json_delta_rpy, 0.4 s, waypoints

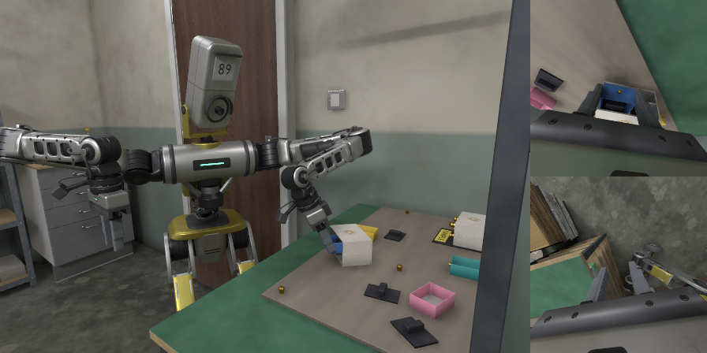R 350 -270 154, 0 0 -100, -89 -45 0, 36. L 376 259 67, 11 40 -91, -97 25 0, 55. Base. Camera 1077 -159 434, -92 32 -21, 33 94 -3

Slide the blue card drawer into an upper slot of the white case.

{"right": {"position": {"x": 0.1, "y": 0.2, "z": 0.4}}, "left": {"position": {"x": 0.9, "y": 2.1, "z": 0.1}, "grip": 0.48}}
